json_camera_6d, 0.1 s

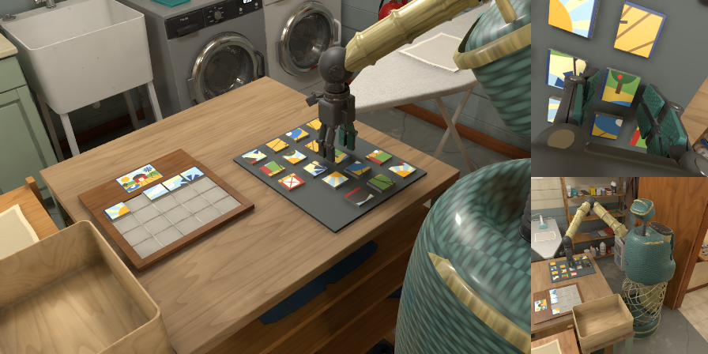R 186 -77 1338, 9 80 60, 77 -43 47, 62. Base. Camera 794, -8 -80 -59
{"arm": {"position": [0.186, -0.077, 1.338], "rotation": [-0.630, -0.422, 0.652, 0.772, -0.432, 0.466], "gripper": 0.062}, "base": [0.000, 0.000, 0.000]}

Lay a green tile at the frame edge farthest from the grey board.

{"arm": {"position": [0.186, -0.073, 1.341], "rotation": [-0.630, -0.422, 0.652, 0.772, -0.432, 0.466], "gripper": 0.062}, "base": [0.000, 0.000, 0.000]}
